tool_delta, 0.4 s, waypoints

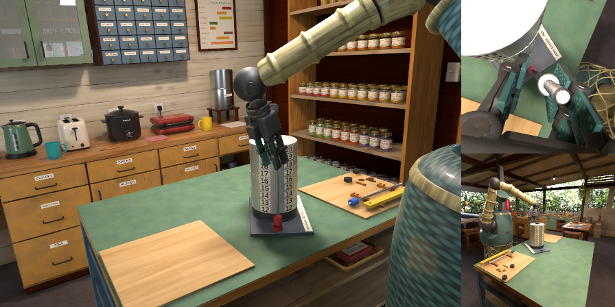R 109 286 930, 27 94 22, 61 0 -79, 32. Camera 529, -2 27 96, 100 6 0

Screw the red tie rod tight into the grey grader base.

R527500457500458500500
